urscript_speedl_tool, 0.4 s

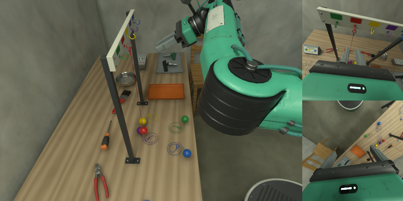R 325 187 771, 0 100 0, -66 0 -75, 110. L 7 291 607, -87 49 8, 9 0 100, 22. Camera 811, -6 66 75, 100 8 0

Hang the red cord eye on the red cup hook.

speedl(in_tool([0.000, 0.000, 0.000, 0.00, 0.00, 0.00]), a=5) # right
rq_move(0) # right
speedl(in_tool([-0.018, 0.001, -0.050, -0.02, -0.06, 0.01]), a=5) # left
rq_move(203) # left
